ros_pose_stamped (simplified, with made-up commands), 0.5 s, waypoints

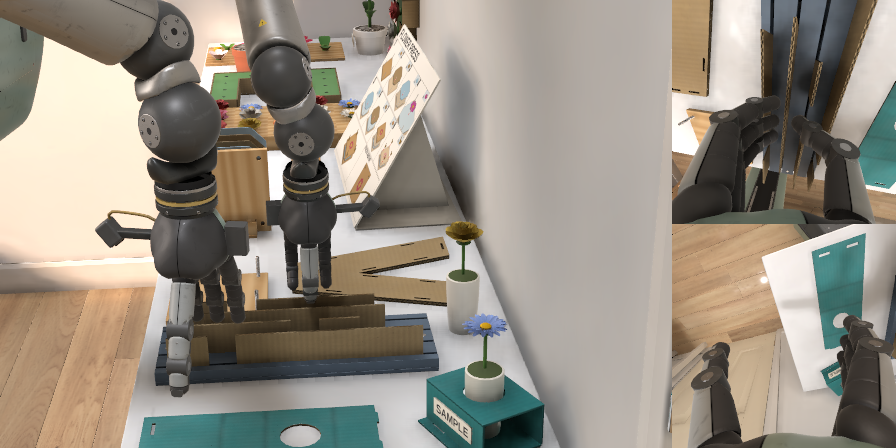R 475 -362 225, 0 0 -100, 0 100 0, 126, tips 0 -75 145, 23 74 147, 0 74 147, -23 74 147. L 517 31 101, -3 14 -99, 20 -97 -15, 14, tips 0 18 145, 23 -13 146, 0 -13 146, -23 -13 146. Camera 776 -1331 771, -15 91 -39, 99 15 -3
right_pose: {position: {x: 0.4748, y: -0.3623, z: 0.2249}, orientation: {x: 0.000, y: -1.000, z: -0.001, w: 0.001}}
right_gripper: {position: 0.1261}
right_thumb: {thumb_x: 0.0000, thumb_y: -0.0753, thumb_z: 0.1451}
right_index: {index_x: 0.0230, index_y: 0.0736, index_z: 0.1467}
right_middle: {middle_x: 0.0000, middle_y: 0.0736, middle_z: 0.1467}
right_ring: {ring_x: -0.0230, ring_y: 0.0736, ring_z: 0.1467}
left_pose: {position: {x: 0.5168, y: 0.0306, z: 0.1012}, orientation: {x: -0.992, y: -0.102, z: 0.009, w: 0.073}}
left_gripper: {position: 0.0136}
left_thumb: {thumb_x: 0.0000, thumb_y: 0.0181, thumb_z: 0.1445}
left_index: {index_x: 0.0230, index_y: -0.0132, index_z: 0.1459}
left_middle: {middle_x: 0.0000, middle_y: -0.0131, middle_z: 0.1459}
left_ring: {ring_x: -0.0230, ring_y: -0.0131, ring_z: 0.1459}

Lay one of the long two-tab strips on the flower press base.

right_pose: {position: {x: 0.4749, y: -0.3621, z: 0.2250}, orientation: {x: -0.001, y: -1.000, z: -0.001, w: 0.001}}
left_pose: {position: {x: 0.5171, y: 0.0303, z: 0.0913}, orientation: {x: -0.992, y: -0.100, z: 0.010, w: 0.073}}
left_gripper: {position: 0.0119}
left_thumb: {thumb_x: 0.0000, thumb_y: 0.0157, thumb_z: 0.1454}
left_index: {index_x: 0.0230, index_y: -0.0139, index_z: 0.1467}
left_middle: {middle_x: 0.0000, middle_y: -0.0139, middle_z: 0.1467}
left_ring: {ring_x: -0.0230, ring_y: -0.0139, ring_z: 0.1467}
